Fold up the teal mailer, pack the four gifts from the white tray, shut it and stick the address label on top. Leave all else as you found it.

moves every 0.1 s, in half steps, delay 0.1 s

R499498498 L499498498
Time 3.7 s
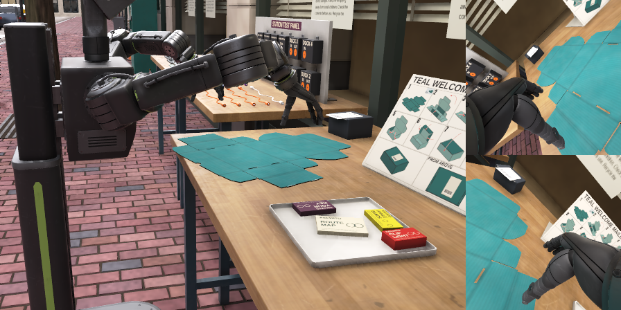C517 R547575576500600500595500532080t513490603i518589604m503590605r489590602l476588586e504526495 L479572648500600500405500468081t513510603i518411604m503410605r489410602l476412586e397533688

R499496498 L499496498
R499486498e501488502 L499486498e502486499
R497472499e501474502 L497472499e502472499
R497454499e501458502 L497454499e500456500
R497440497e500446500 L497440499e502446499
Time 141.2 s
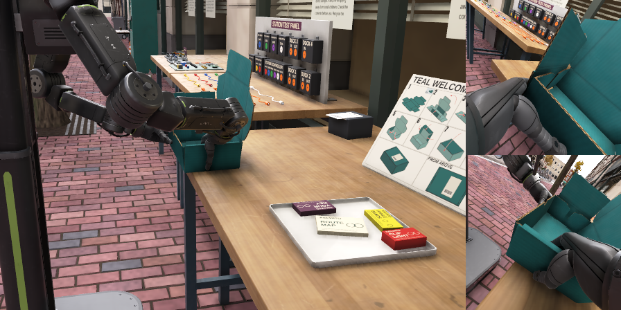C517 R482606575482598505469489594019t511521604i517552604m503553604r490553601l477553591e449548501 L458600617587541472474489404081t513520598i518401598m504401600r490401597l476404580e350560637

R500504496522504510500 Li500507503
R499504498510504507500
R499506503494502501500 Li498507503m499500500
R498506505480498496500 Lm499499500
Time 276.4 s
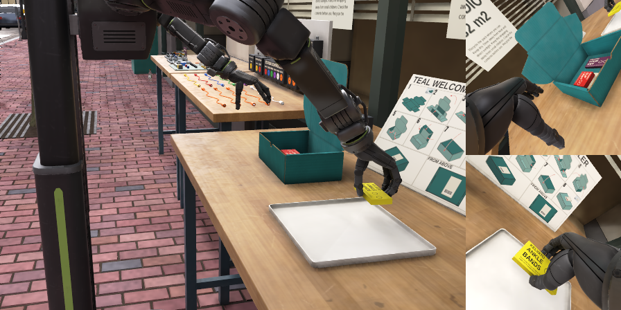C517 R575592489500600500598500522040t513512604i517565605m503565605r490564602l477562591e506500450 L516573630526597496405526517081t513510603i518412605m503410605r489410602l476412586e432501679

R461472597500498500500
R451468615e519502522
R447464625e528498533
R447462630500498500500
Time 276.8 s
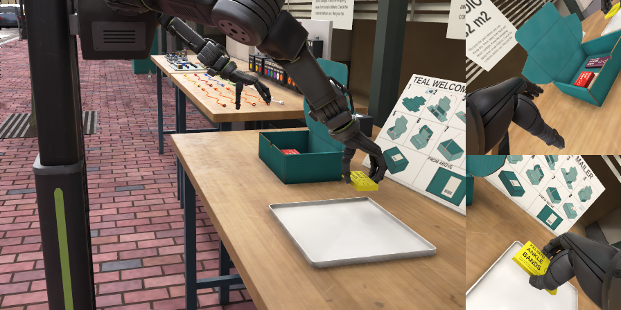C517 R570588502500600500598501522040t513512604i517565605m503565605r490564602l477562591e507501451 L516573630526597496405526517081t513510603i518412605m503410605r489410602l476412586e432501679

R446464632500496500500
R446466632
R447468634e543510570
R450472637502498499500e547508584
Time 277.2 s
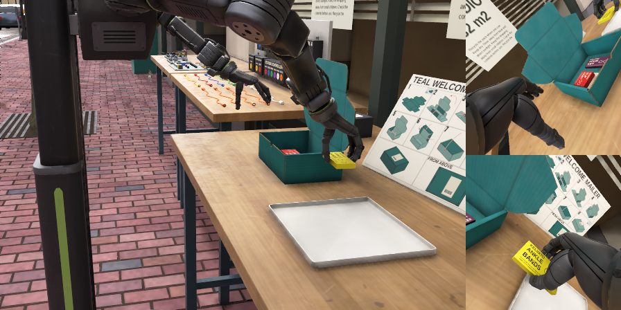C517 R562583523500600499597500523040t513512604i517565605m503565605r490564602l477562591e512501458 L516573630526597496405526517081t513510603i518412605m503410605r489410602l476412586e432501679

R456480639502498499500e548510597
R463486640e546512606
R467494640500498500500e540520618
R473500638500498500500e532522619
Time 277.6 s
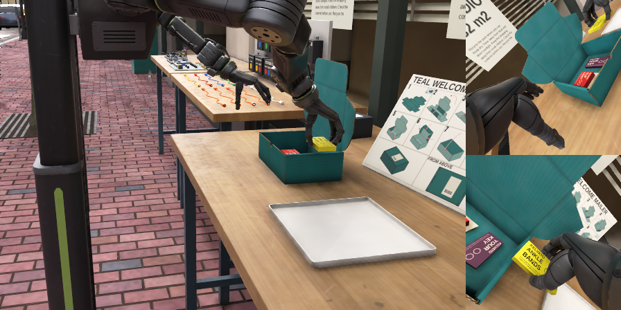C517 R556579544500600500597500524040t513512604i517565605m503565605r490564602l477562591e519502471 L516573630526597496405526517081t513510603i518412605m503410605r489410602l476412586e432501679

R476512621e523526613
R480526601502498499500
R485554568
R490578542
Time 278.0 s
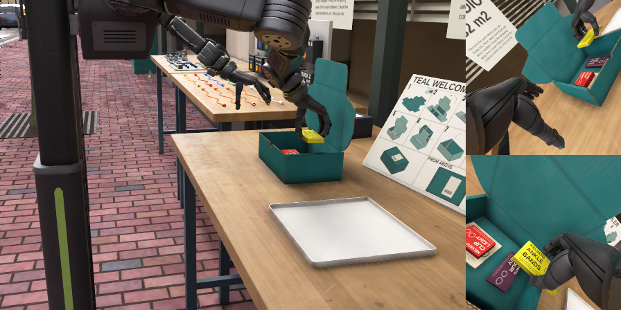C517 R552581564500600499597500525040t513512604i517565605m503565605r490564602l477562591e524506489 L516573630526597495405526517081t513510603i518412605m503410605r489410602l476412586e432501679

R495594518
R496594506e484554533
R497580499
R497562497
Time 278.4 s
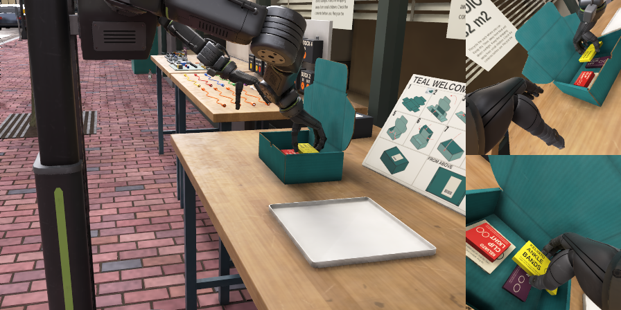C517 R552594570500600500597500525040t513513604i517565605m503565605r490564602l477562591e522515496 L516573630526597496405526517081t513510603i518412605m503410605r489410602l476412586e432501679

R498546496
R498534496t500509499i500494499m500498500r500499500l500499500
R499520498t500503500i500498500m500499500
Rt500499500i500501500m500501500r500501500l500501500
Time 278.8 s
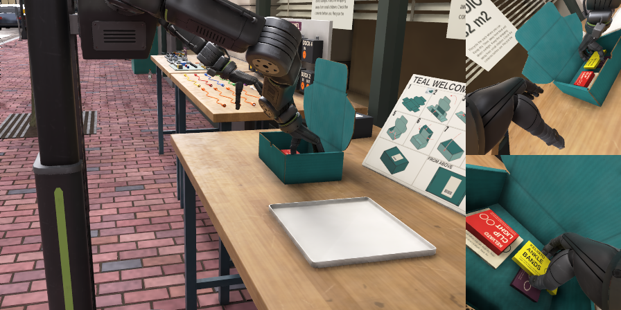C517 R551603570500600500597500526040t513512604i517565605m503565605r490564602l477562591e521520499 L516573630526597495405526517081t513510603i518412605m503410605r489410602l476412586e432501679

Rt500499500i500501500m500501500l500502500
R498500496t500499500i500502500m500502500r500502500l500503500
Rt500498500i500503500m500503500r500503500l500504500
Rt500495500i500506500m500506500r500508500l500508500
Rt500494500i500509500m500508500r500508500l500511500
